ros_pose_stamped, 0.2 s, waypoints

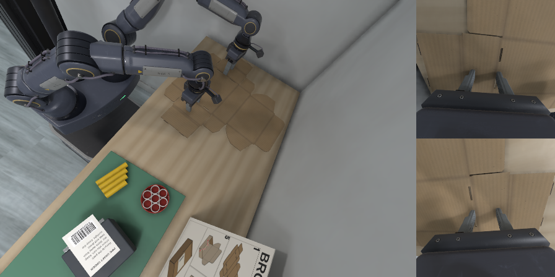R 511 136 808, 1 10 -99, -2 -99 -10, 47. L 518 411 808, 0 -10 -100, -2 -99 10, 48. Base. Camera 688 -296 1461, -6 47 -88, 80 55 24
right_pose: {position: {x: 0.5114, y: 0.1359, z: 0.8078}, orientation: {x: -0.999, y: 0.009, z: -0.003, w: 0.052}}
right_gripper: {position: 0.0472}
left_pose: {position: {x: 0.5184, y: 0.4107, z: 0.8077}, orientation: {x: 0.999, y: -0.010, z: 0.002, w: 0.050}}
left_gripper: {position: 0.0483}
base: {forward: 0.0000, left: 0.0000, turn_left: 0.000}

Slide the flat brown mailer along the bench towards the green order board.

right_pose: {position: {x: 0.5030, y: 0.1050, z: 0.8022}, orientation: {x: -0.999, y: -0.004, z: -0.002, w: 0.051}}
right_gripper: {position: 0.0479}
left_pose: {position: {x: 0.5027, y: 0.3795, z: 0.8028}, orientation: {x: 0.999, y: 0.003, z: -0.003, w: 0.054}}
left_gripper: {position: 0.0480}
base: {forward: 0.0000, left: 0.0002, turn_left: 0.001}
